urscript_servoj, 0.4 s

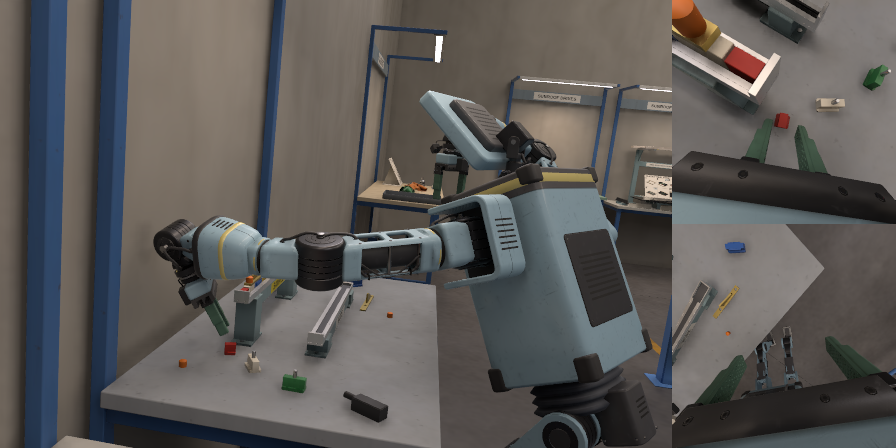R joints 157 38 -94 106 -53 101 -109, 400 -163 333, 0 0 -100, 0 -100 0, 110. L joints 93 71 -61 50 97 -116 -146, 399 623 61, -29 -41 -86, -81 59 0, 32. Torso joints 403. Base. Camera -604 1346 501, 69 -71 -16, -70 -70 10
servoj([2.7430, 0.6712, -1.6339, 1.8565, -0.9328, 1.7676, -1.9089]) # right
rq_move(0) # right
servoj([1.6299, 1.2448, -1.0663, 0.8702, 1.6897, -2.0198, -2.5447]) # left
rq_move(180) # left
set_torso([0.403])
set_base([0.000, 0.000, 0.0000])

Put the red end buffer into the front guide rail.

servoj([1.5717, 1.2714, -1.0602, 0.9329, 1.7291, -1.9743, -2.5171]) # left
